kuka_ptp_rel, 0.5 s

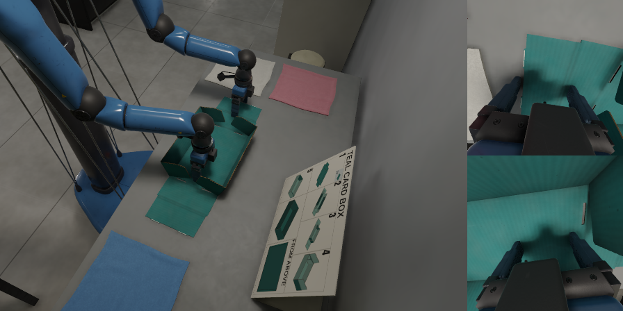R joints -19 10 75 0 -85 19, 468 -84 15, 1 0 -100, -1 -100 0, 93. L joints 7 11 74 3 -86 -11, 490 254 15, -1 -5 -100, -7 -100 5, 94. Torso joints 788. Base. Camera 721 -658 934, -15 58 -80, 94 33 6

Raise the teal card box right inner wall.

R: GRIP(93.5)
L: PTP_REL {A1 -1.29, A2 -0.42, A3 0.40, A4 -0.09, A5 0.34, A6 1.34}
L: GRIP(93.3)
